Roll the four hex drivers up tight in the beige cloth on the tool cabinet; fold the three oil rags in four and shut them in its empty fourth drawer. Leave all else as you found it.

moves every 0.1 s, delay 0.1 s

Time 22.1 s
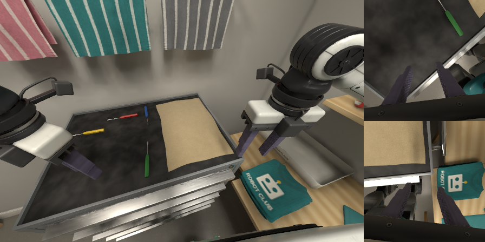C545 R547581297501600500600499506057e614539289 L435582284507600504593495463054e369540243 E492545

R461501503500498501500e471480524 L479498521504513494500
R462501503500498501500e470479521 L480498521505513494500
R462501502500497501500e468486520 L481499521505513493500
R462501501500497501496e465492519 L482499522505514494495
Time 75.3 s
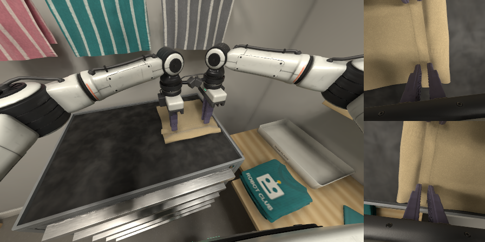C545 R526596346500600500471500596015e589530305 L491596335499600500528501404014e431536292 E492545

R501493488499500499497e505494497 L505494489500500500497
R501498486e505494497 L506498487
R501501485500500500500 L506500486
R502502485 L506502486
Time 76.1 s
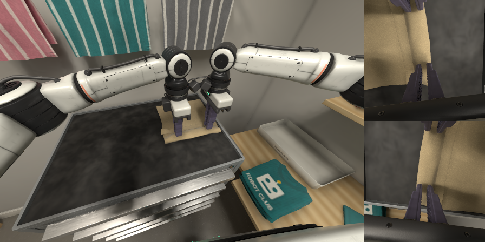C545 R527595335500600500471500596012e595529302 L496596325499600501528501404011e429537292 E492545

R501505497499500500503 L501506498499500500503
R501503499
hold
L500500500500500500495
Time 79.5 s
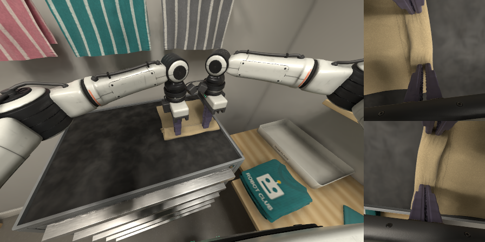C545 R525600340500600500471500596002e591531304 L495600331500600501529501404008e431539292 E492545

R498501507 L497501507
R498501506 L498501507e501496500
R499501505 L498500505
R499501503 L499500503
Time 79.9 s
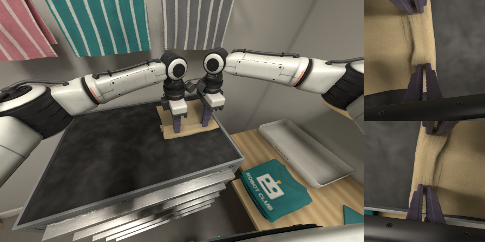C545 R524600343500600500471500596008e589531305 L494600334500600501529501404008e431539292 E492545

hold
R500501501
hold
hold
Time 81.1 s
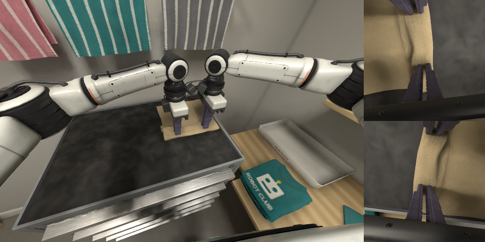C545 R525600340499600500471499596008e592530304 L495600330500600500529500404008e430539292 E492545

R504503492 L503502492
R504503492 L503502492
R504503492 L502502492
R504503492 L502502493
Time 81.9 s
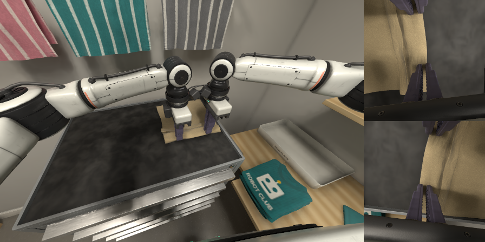C545 R527600333499600500471499596008e596531302 L497600324500600500529500404008e429539292 E492545

R504503492 L503502492
R504503493 L502502493
R503503495 L502502495
R502503496 L502502497
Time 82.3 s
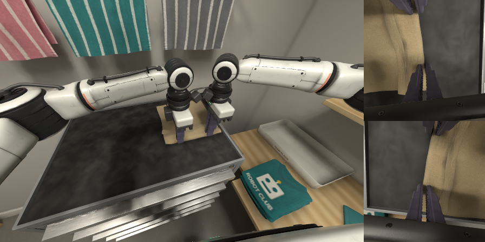C545 R528600330499600501471499596008e598531301 L498600321500600500529500404008e429539292 E492545

hold
hold
hold
hold
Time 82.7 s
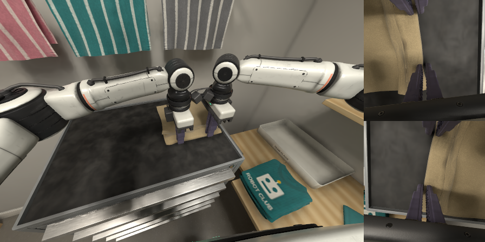C545 R528600330499600500471499596008e598531301 L498600320500600500529500404008e429539292 E492545

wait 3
R502501500 L500499500
R502497500 L500496500
R502491501 L499491501
R501486502500500500505 L498486501500501501505
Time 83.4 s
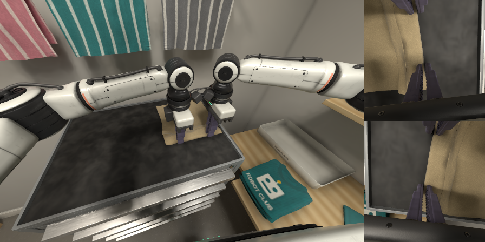C545 R529599329500600500471500596008e598530300 L498599320500600500529500404008e429539292 E492545

R501488504502496500500 L497487502502505502500
R502492506504491500500 L497491505504509502500
R502493510506489500500 L495494508504512503500
R501494513507487500500e502494498 L493495510505514503507
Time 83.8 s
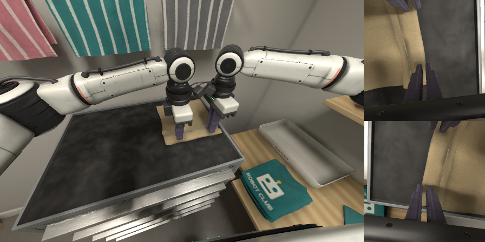C545 R529595331499600503465497594013e599529300 L497594322498600503522504403008e429536292 E492545

R501494515507486500500 L491495513506514503500
R501495517506487500505 L490494514506513503503
R501495520506487500500 L491495516505513504500
R500496521506487500500 L490496518505514504500
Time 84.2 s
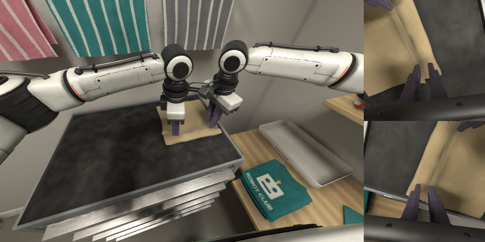C545 R530592339497599514445487583018e600527299 L493592328495599513498513401018e427533291 E492545

R500496523507487500500 L489496519505514503500
R500496523507487500505 L488496520506514503505e492494498
R500497524507487500500 L489497521506513503500e493493498
R499497524507487500500 L490497520505513503500
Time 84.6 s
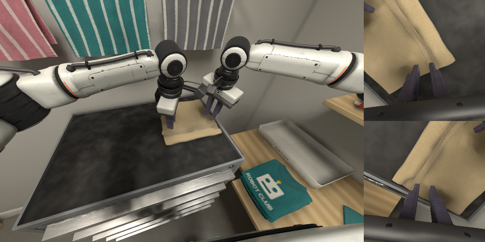C545 R530590347494598521431481570023e600528299 L488590335493598521479519404023e425531291 E492545

R499497523507487500500 L490497520505514503500
R498498522506487500504 L490498520506514503504
R498499521506487500500 L491498520506513503500
R497499520507487500500 L492498519506513504500
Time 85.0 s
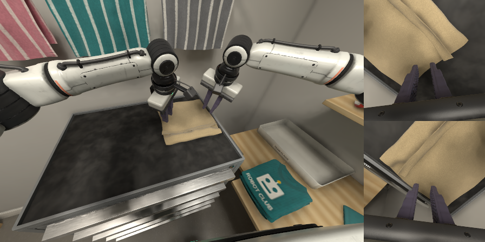C545 R529589359488595530417474550027e600529299 L483589345494595531456526414027e420530289 E492545

R497499519507487499500e500500500 L493499517505513505500
R497499517507487498500e498498501 L493500516505513505500
R496500516507487497500 L493500516505513505500
R496500516507488497500 L494501515504513506500
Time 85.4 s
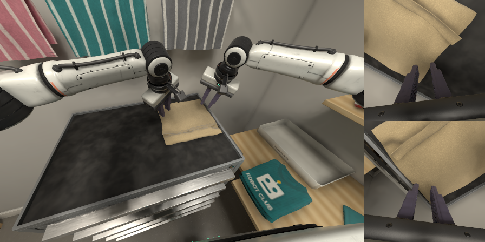C545 R528589366484592536410472532027e600529299 L480588352494592539440528425027e419530289 E492545

R497501516507488496500 L494501515504513507500
R497502516507488496500 L494502515504513507500
R496503516507488496500 L494502515504513507500
R496503516507487497500 L494503515504513507500
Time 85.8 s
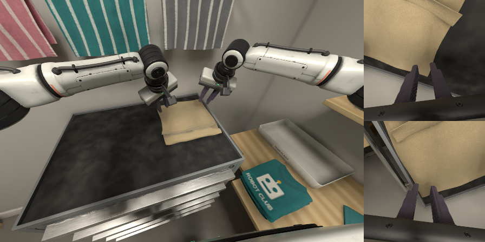C545 R526589373482589542404475512027e599530300 L478589359494589545424525440027e418530289 E492545

R497503516507487497500 L495503515504512506500
R497503515507488496500 L496503515504512506500
R495504514507488496500 L495504515505513507500
R495504515507488496500 L495505515505513507500
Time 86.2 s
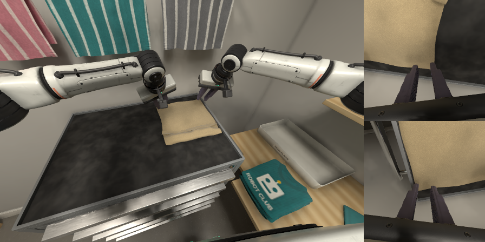C545 R524590381478585548403481488027e597533301 L475590366494585552410519460027e416531288 E492545

R495504515507488497500 L496505515504513506500
R495505514507488497500 L497504515504513506500e497500499
R495506514507487496500 L497505515504513507500e498499499
R495506514507487496500 L497505515504513507500
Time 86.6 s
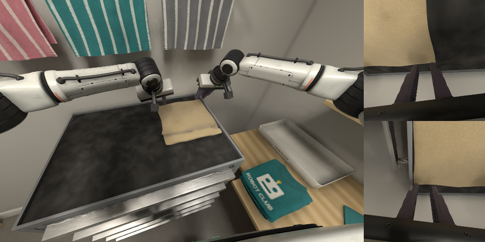C545 R522592386474582551405488471027e596535302 L473592372497582558403512478027e416531288 E492545

R495507514507488497500 L497507515504512507500
R494507513507489497500 L497507514504512506500
R495505509505491497500 L498505510503509504500
R497503505503494498500 L498503506502505503500
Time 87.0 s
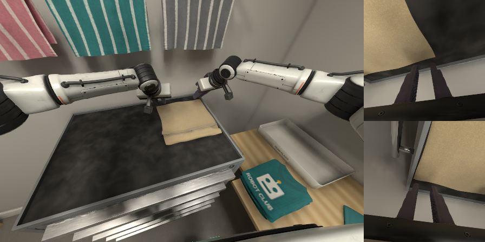C545 R519596393468577554413498451027e594538303 L472595379500578563400501499027e415533288 E492545

L500502502501503501500
R501500501501500500500
hold
hold
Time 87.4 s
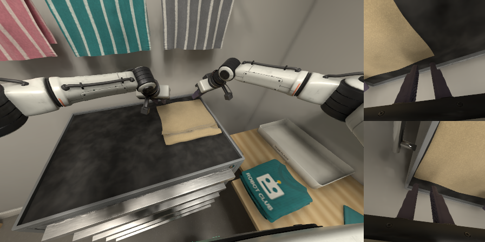C545 R519596394466577555415500448027e594538303 L472596380502577564400500503027e414534288 E492545

R500501500 L500501500
R500503500 L500502500
R499506500 L500505501
R499507501 L500507501
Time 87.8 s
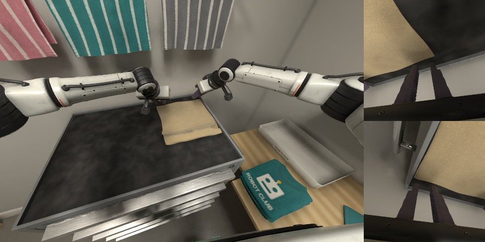C545 R519597394467577555415500448027e594539303 L472596380502577564400500502027e414534288 E492545

R500508501 L500508500
R500509501e498500501 L500508500
R500509500 L500508501
R499507500 L500508501
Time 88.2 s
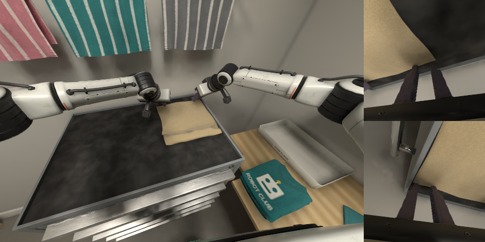C545 R519601394466576555415500448027e593540303 L472601380502577564400500502027e415536288 E492545

R500507500 L500506500
R500505500 L500503500
hold
hold
R500505500499500500495 L500503501500499500496
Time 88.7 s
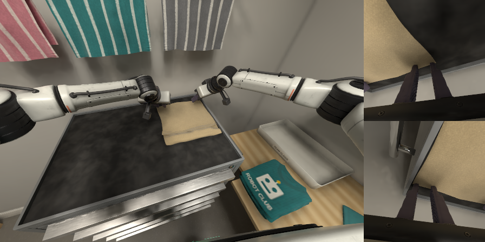C545 R519602395466576556415500448027e593541304 L472602381502576564400500502027e415537289 E492545

hold
hold
L500503500
hold
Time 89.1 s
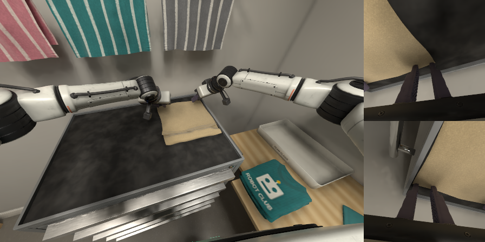C545 R519602395466576556415500448024e593541304 L472602381501576565400500502023e415537289 E492545

R501505500
R501505500499500499497 L501503500499500500496
R500505499
R499505499499500499496 L502503500499500500497
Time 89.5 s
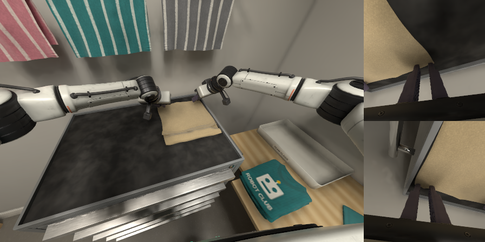C545 R518602395466576555415500448020e593541304 L472602381501576565400500502019e416537289 E492545

R499505499
R499505499499500500497 L502503500500500500496
R498505498 L503503500
R498505498499500499496 L503503500499500500497
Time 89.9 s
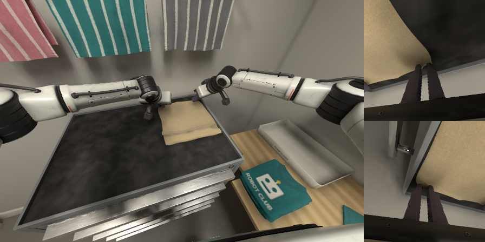C545 R518602394466576556415500448013e593541304 L473602381501576565400500502012e416537289 E492545

L503503500
R498505499499500500497 L502503500499500500497
R498505498 L502503500
R500505499499500499497 L500503501500500500497
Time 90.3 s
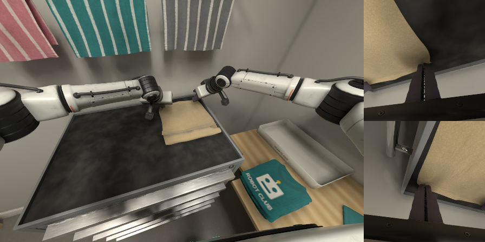C545 R517602394466576556415500448002e592541304 L474602380501576565400500502003e417537289 E492545

R499505499 L501503500
L501503500
R500505499499500500504 L501503500499500501504
R500505499
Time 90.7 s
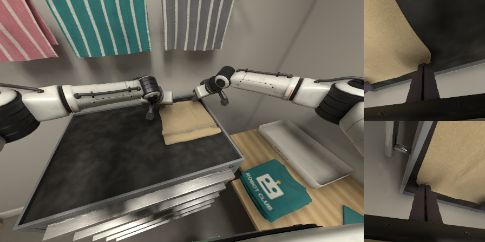C545 R517602394466576556415500448002e592541304 L474602381501576565400500502002e417537289 E492545

L500503500499500500500
hold
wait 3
R500501498 L500499499
R501496496 L501494497
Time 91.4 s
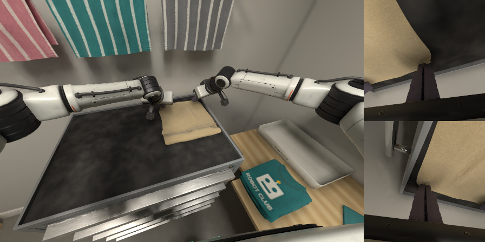C545 R517602393466576556415500448002e593541304 L474602380501576565400500502002e417537289 E492545

R502486492 L501484493
R502476489 L502476489
R503474487499500499500 L503474487498500500500
R504475486497500498500 L504476486497499500500
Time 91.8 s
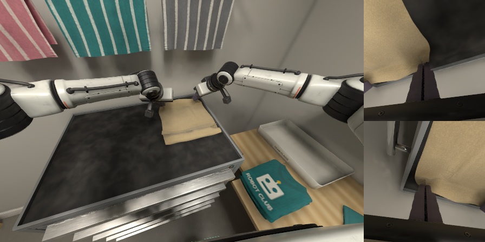C545 R517595389467577555415500448002e596537302 L475595377501577564400500502002e415532288 E492545

R505477485496501498500 L504477485496499500500
R505477484497501498500 L505476484496499500500
R505477482497501498500 L506477483496499500500
R505478482496501498500e505483495 L506479482496499500500
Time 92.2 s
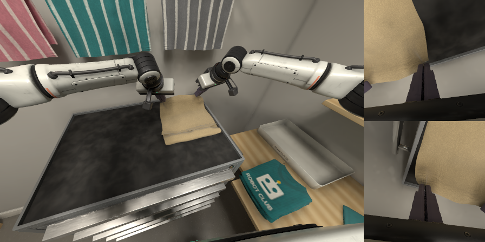C545 R519585382469580552414500449002e599531300 L477584370500580560400500500002e415526287 E492545

R505480481496500498500 L506480481496499500500e502483497
R506481480496501498500 L506481480496499500500
R506481479496501498500 L506481479495499500500
R506482478495501497500 L506482478494499500500
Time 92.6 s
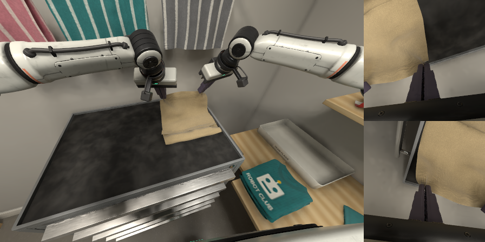C545 R522575374473583548413500450002e602524298 L480574361499583555400500499002e416519286 E492545

R506483477494501497500 L507483477494498500500
R507483476494501497500 L508484476494498500500
R508485475494501497500 L508485475494499500500
R508487474495502497500 L508487474494499500500
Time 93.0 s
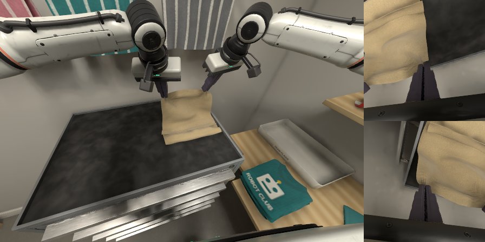C545 R525568365476588542413500451002e603521296 L483568352498587549400500497002e417515285 E492545

R507490474495502497500 L507490474494498500500
R507493474494501497500 L507493473493498500500
R508495473494501497500e505492494 L508495473493498500500e505491498
R509497472493501497500e506492493 L509496472493498500500
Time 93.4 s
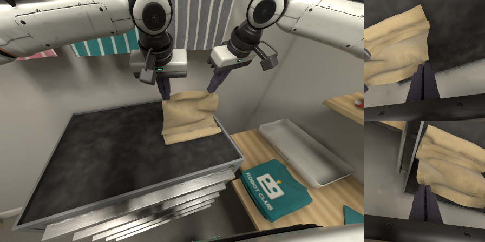C545 R529563352482592535411500454002e606517293 L487563339498592539400500494002e419510284 E492545

R509497471493502497500 L509497471493498500500
R508498470493502497500 L509498471493498499500
R508498470494502497500 L508499470493498499500
R508499471494501497500 L508499470493498499500
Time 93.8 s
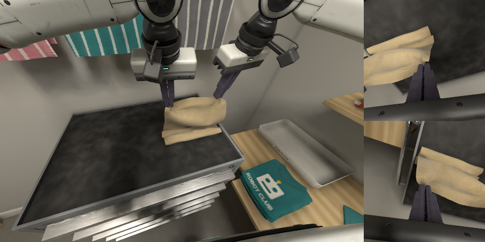C545 R532562340486595527410500456002e607515291 L490562328497595531400500491002e421509284 E492545

R508500471493501497500 L508500471493499500500
R509502472493502497500e505496494 L508502472493499500500
R509505472494502497500 L508506472493498499500
R508508472494501497500 L508508472493498499500e504500501
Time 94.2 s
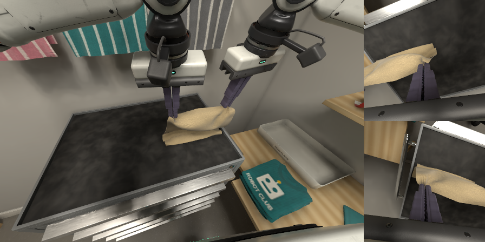C545 R536562326492598518409500458002e611514288 L494562313498598520401500489002e423509285 E492545

R508511473494501497500 L508511473493498499500
R507513474494501498500 L508513474494498499500
R505511481495501499500 L506511480495499500500
R504507488497501499500 L504506488497499500500
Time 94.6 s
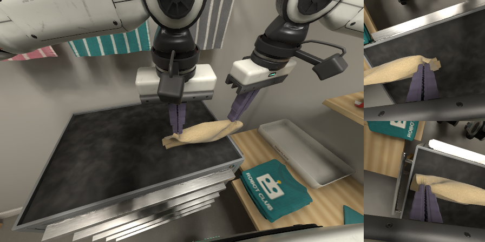C545 R540567315495599510409500459002e613516286 L498567302498599511401500486002e425510286 E492545

L502503495
hold
hold
R501502497499500500500 L500502498
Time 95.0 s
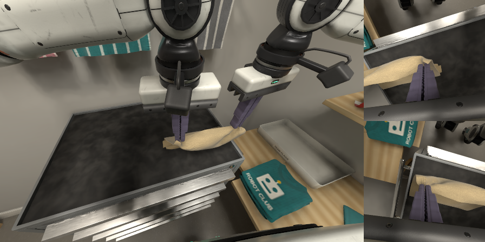C545 R540568313496600508408500460002e614516286 L498568300498600509401500485002e425510286 E492545

R502504494 L501504494499500500500
R503508489499500499500 L502508489498500500500
R504512486498501499500 L503512485497499499500
R505514486497501499500 L504514485497499499500
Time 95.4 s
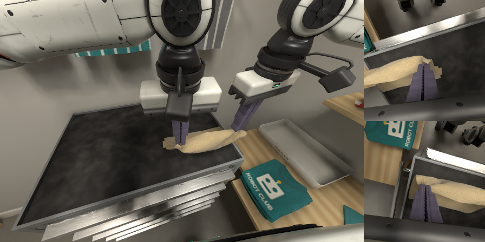C545 R541571309497600507408500460002e615518285 L499571296499600507401500485002e425512287 E492545

R505515487497501499500 L504515487497499500500
R504516488497501499500e504503497 L503516488497499500500
R504517489498500499500 L502517489
R503518491498500499500 L502519490498500500500e501506502
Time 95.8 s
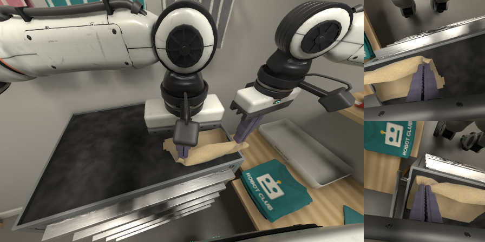C545 R543578303498600503408500461002e617520283 L501578290499600503401500484002e426516288 E492545

R502519492498501499500 L502519492498500500500
R502520495 L501520495498499500500
R501520498499500500500 L500520498
R500520499 L500520500
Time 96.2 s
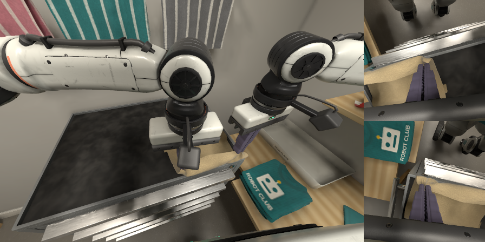C545 R544586300500600500408500462002e618524284 L502586287499600500401500483002e427520289 E492545

R500520500 L500520500
R500520500 L500520500
R500519500 L500519500
R500514501 L500515500
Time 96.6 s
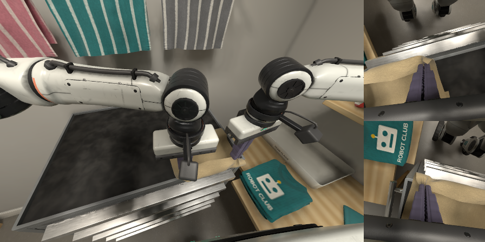C545 R544595300500600500408499462002e618527284 L502595287499600500401499483002e427525290 E492545

R500509500500500500522 L500509500500500500522
R501504500e499499500
Re500496499 L500501500
hold
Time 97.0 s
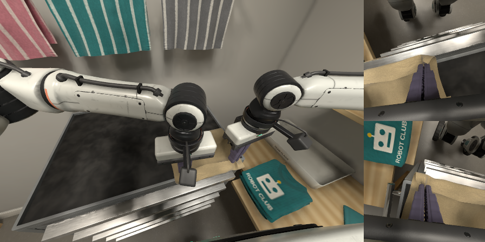C545 R544599300500600500408500462023e618528284 L502599287499600500401499483002e427526291 E492545

L500500500
hold
hold
hold
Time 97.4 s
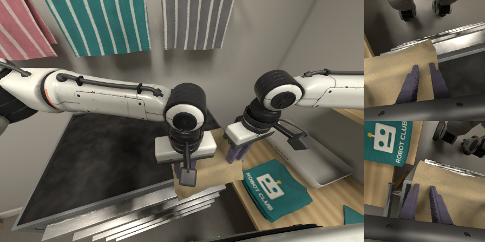C545 R544599300499600500408499462024e618527284 L502599287499600500401499483024e427526291 E492545

R500496500 L500496501
R499492501 L500491501
R499486502 L499485501
R499482503500501499503 L499482503500499500503e497487497
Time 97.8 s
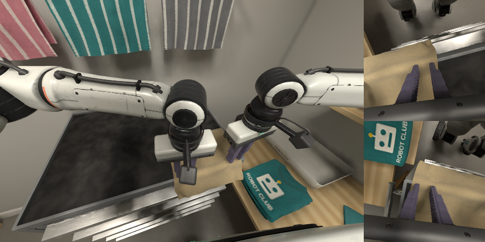C545 R544596301499600500408499462024e618526284 L502596288499600500401499483024e427524290 E492545

R499485504500506499500 L499486504500494500500e498490498
R498492505500511500505 L499492505500489500505e498495499
R498496506500514500500 L499496506500486500500e498496499
R497497507500515500500 L499497508500485500500
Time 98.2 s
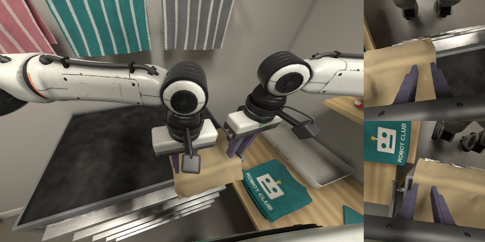C545 R543591303500600500404500473029e616524285 L501591290500600500404500472029e426521289 E492545

R496497508500515500500 L498497510500484500500
R496497509500515500505 L498497510500484500505
R496497510500515500500 L499497511500485500500
R495497511500515500500 L499498511500485500500
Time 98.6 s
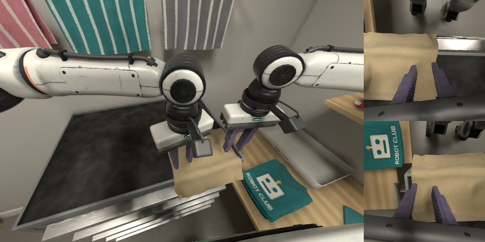C545 R542589306500600500400500496034e614523287 L500589294500600500414500450034e426520289 E492545

R495498511500515500500 L499498512500485500500
R494499512500515500505 L498498512500485500505
R494499512501516500500 L498498513500484500500
R495499512501516500503 L498499513501484500500
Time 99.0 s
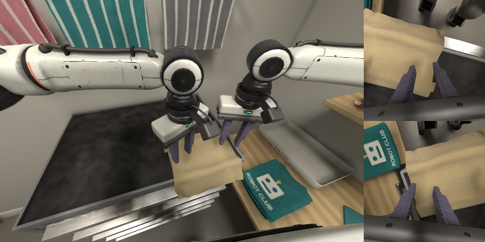C545 R539589311500600500402500519039e611522290 L500588299500600500428500431039e425520289 E492545

R495499512500515500500e493495504 L499499513501485500500e500494499
R495499512500515500500e493493504 L499499513500485500505
R495499511500515500500e492496505 L499499513500485500500
R495499511500515500505 L499500512500485500500
